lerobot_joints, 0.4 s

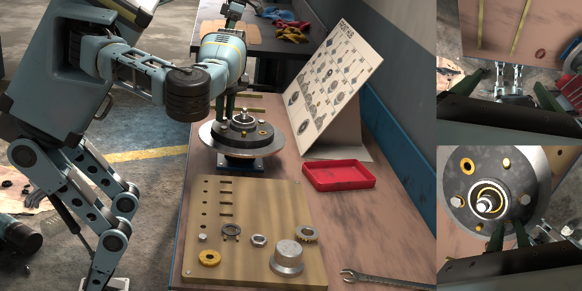R joints 113 46 -80 124 -90 97 -52, 415 -182 102, 0 0 -100, -77 -64 0, 24. L joints 133 56 -88 110 -57 95 -121, 419 226 209, -24 -27 -93, 5 -96 27, 110. Torso joints 380. Base. Camera 346 -1474 654, 4 89 -45, 100 -1 7
{"right_j1.pos": 112.8, "right_j2.pos": 46.3, "right_j3.pos": -79.5, "right_j4.pos": 124.1, "right_j5.pos": -90.2, "right_j6.pos": 97.4, "right_j7.pos": -52.4, "right_grip.pos": 22, "left_j1.pos": 132.5, "left_j2.pos": 56.4, "left_j3.pos": -87.5, "left_j4.pos": 110.1, "left_j5.pos": -57.3, "left_j6.pos": 94.5, "left_j7.pos": -121.2, "left_grip.pos": 100, "t1.pos": 380.4, "forward.pos": 0.0, "left.pos": 0.0, "turn_left.pos": 0.0}

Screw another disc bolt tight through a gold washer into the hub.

{"right_j1.pos": 113.3, "right_j2.pos": 46.4, "right_j3.pos": -80.2, "right_j4.pos": 124.1, "right_j5.pos": -90.0, "right_j6.pos": 96.9, "right_j7.pos": -72.4, "right_grip.pos": 22, "left_j1.pos": 132.5, "left_j2.pos": 56.4, "left_j3.pos": -87.6, "left_j4.pos": 110.1, "left_j5.pos": -57.4, "left_j6.pos": 94.5, "left_j7.pos": -121.2, "left_grip.pos": 100, "t1.pos": 380.6, "forward.pos": 0.0, "left.pos": -0.1, "turn_left.pos": 0.0}
